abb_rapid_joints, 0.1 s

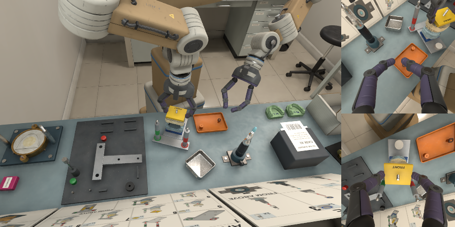R joints 73 17 -108 99 -69 -19 123, 305 -152 104, 0 0 -100, 67 74 0, 57, tips 0 -37 146, 0 37 147. L joints 37 30 -78 98 -25 -30 142, 360 32 103, 32 -59 -74, -88 -48 0, 12, tips 0 15 146, 0 -14 147. Torso joints 709. Base. Camera 677 -377 630, -55 30 -78, 44 90 4
T_ROB_R: MoveAbsJ [73.2,17.0,-108.0,98.8,-69.5,-19.3,122.7], vmax, fine, tool0;
T_ROB_R: g_MoveTo 57.2;
T_ROB_R: Set_thumb [0.0,-37.3,146.1];
T_ROB_R: Set_index [0.0,36.5,146.7];
T_ROB_L: MoveAbsJ [37.1,30.2,-78.2,97.9,-25.0,-29.8,142.1], vmax, fine, tool0;
T_ROB_L: g_MoveTo 12.5;
T_ROB_L: Set_thumb [0.0,15.0,146.4];
T_ROB_L: Set_index [0.0,-14.1,146.6];
Set_torso [709.2];
Set_base [0.0,0.0,0.0];

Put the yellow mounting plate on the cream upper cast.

T_ROB_R: g_MoveTo 126.1;
T_ROB_R: Set_thumb [0.0,-86.3,137.2];
T_ROB_R: Set_index [0.0,81.5,141.7];
T_ROB_L: g_MoveTo 12.3;
T_ROB_L: Set_thumb [0.0,15.2,146.4];
T_ROB_L: Set_index [0.0,-14.8,146.7];
Set_base [0.0,-0.2,0.0];
